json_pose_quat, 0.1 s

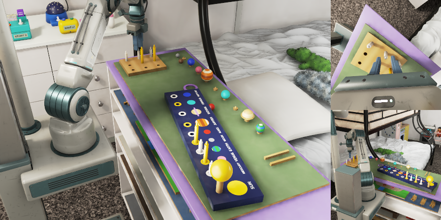R 471 449 88, -1 0 -100, 78 62 -1, 29. Base. Camera -49 -999 754, 34 76 -56, 91 -42 -1
{"arm": {"position": [0.471, 0.449, 0.088], "rotation": [0.003, -0.434, -0.901, 0.002], "gripper": 0.029}, "base": [0.000, 0.000, 0.000]}

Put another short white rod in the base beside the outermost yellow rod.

{"arm": {"position": [0.470, 0.449, 0.064]}}
